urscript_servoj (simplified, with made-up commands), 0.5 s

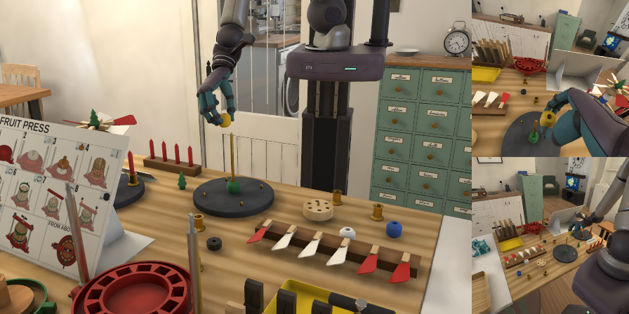R joints 62 38 18 126 -59 -24 52, 429 -201 224, 22 36 -91, 85 -52 0, 26, tips 15 26 125, 24 66 126, 6 67 125, -10 42 56, -22 41 51. Torso joints 841. Base. Camera 1442 183 537, -88 -31 -36, -32 95 -3
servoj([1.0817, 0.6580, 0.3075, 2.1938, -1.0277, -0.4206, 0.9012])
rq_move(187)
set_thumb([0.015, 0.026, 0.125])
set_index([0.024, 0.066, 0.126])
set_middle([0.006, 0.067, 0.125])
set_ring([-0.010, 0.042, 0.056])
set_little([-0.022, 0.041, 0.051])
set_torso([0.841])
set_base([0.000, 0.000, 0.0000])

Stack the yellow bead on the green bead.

servoj([0.9868, 0.6744, 0.2707, 2.2051, -0.8855, -0.4443, 0.8158])
rq_move(226)
set_thumb([0.016, 0.044, 0.120])
set_index([0.022, 0.057, 0.123])
set_middle([0.006, 0.060, 0.122])
set_ring([-0.010, 0.043, 0.056])
set_little([-0.021, 0.041, 0.052])
